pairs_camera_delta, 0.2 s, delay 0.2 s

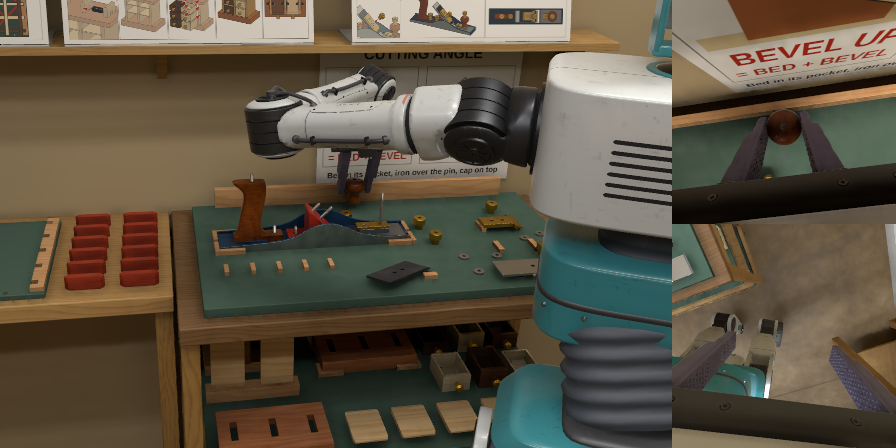R 667 -97 1173, -4 91 42, 96 15 -23, 128. L 36 -77 1633, -12 65 75, 98 -5 20, 43. Base. Camera 682, 4 -91 -42

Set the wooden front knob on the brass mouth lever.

R: position x=+0 y=+0 z=+0 | L: position x=+16 y=-20 z=-55 rotation rx=+2.5 ry=+4.7 rz=+2.5 grip=-10 | base forward=+0 left=+0 turn_left=+0.0
